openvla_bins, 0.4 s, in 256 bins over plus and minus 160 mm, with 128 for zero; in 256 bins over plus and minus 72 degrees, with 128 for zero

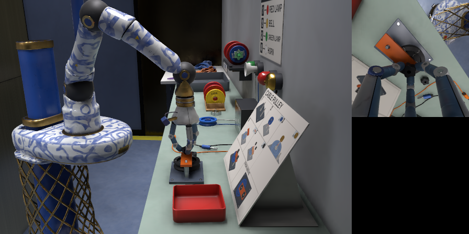R 34 104 1136, 3 96 28, -25 -26 93, 24, tips 0 -22 146, 17 10 146, -15 9 146. Base. Camera 1345, -3 -96 -27

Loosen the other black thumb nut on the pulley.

128 128 128 125 48 105 16 128 129 128 128 129 128 128 128 128 128 128 128
